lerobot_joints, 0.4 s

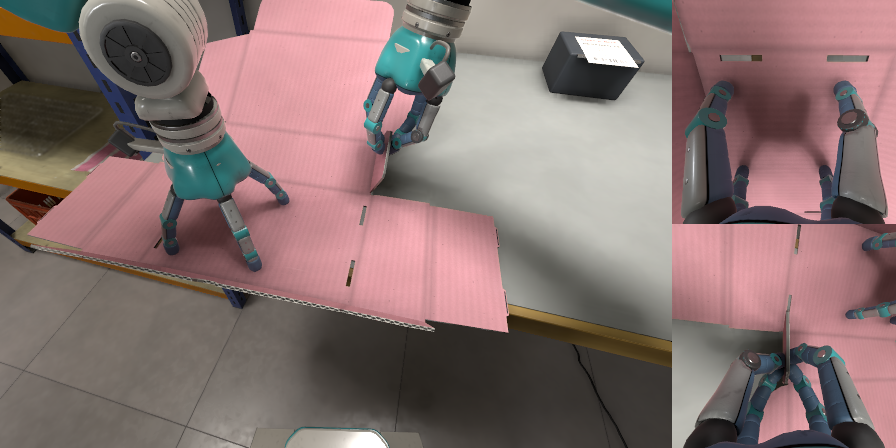R joints 52 14 -43 67 60 -93 5, 476 -55 853, -15 22 -96, 74 67 4, 2, tips 0 -4 120, 11 0 119, 0 11 119, -7 0 118. L joints 82 33 -114 95 80 -48 -62, 398 140 792, 0 0 -100, 83 56 0, 126, tips 0 73 123, 73 0 123, 0 -73 123, -73 0 123. Torso joints 506. Base. Head 1 51. Camera 151 1 1094, 63 2 -78, 2 -100 0
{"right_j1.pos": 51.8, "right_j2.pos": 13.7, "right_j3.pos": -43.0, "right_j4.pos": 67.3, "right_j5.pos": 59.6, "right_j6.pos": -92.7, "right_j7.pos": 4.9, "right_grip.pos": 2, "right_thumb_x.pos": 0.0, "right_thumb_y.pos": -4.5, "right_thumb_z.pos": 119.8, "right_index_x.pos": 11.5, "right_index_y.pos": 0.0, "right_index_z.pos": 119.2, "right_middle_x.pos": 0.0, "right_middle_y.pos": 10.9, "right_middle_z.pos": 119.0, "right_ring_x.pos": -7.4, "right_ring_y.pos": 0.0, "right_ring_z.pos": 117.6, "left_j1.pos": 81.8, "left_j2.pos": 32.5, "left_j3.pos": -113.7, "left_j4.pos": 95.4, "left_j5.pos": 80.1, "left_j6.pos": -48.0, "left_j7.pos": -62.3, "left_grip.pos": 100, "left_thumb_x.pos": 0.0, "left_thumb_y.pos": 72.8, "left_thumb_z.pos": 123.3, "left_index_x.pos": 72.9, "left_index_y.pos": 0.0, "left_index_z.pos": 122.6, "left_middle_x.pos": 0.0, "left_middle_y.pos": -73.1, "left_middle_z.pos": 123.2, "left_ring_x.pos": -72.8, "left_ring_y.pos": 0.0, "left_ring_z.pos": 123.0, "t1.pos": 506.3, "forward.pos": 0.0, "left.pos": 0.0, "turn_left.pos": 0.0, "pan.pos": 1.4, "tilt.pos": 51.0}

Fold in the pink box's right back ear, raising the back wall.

{"right_j1.pos": 54.4, "right_j2.pos": 10.9, "right_j3.pos": -44.7, "right_j4.pos": 64.3, "right_j5.pos": 59.3, "right_j6.pos": -97.0, "right_j7.pos": 8.9, "right_grip.pos": 0, "right_thumb_x.pos": 0.0, "right_thumb_y.pos": 10.3, "right_thumb_z.pos": 109.6, "right_index_x.pos": -0.2, "right_index_y.pos": 0.0, "right_index_z.pos": 112.3, "right_middle_x.pos": 0.0, "right_middle_y.pos": -0.5, "right_middle_z.pos": 112.2, "right_ring_x.pos": 3.1, "right_ring_y.pos": 0.0, "right_ring_z.pos": 109.9, "left_j1.pos": 80.5, "left_j2.pos": 31.9, "left_j3.pos": -113.7, "left_j4.pos": 93.5, "left_j5.pos": 80.8, "left_j6.pos": -47.2, "left_j7.pos": -64.0, "left_grip.pos": 93, "left_thumb_x.pos": 0.0, "left_thumb_y.pos": 66.9, "left_thumb_z.pos": 125.9, "left_index_x.pos": 63.8, "left_index_y.pos": 0.0, "left_index_z.pos": 126.5, "left_middle_x.pos": 0.0, "left_middle_y.pos": -68.1, "left_middle_z.pos": 125.2, "left_ring_x.pos": -69.8, "left_ring_y.pos": 0.0, "left_ring_z.pos": 125.0, "t1.pos": 505.9, "forward.pos": 0.1, "left.pos": 0.0, "turn_left.pos": 0.0, "pan.pos": 1.4, "tilt.pos": 50.9}
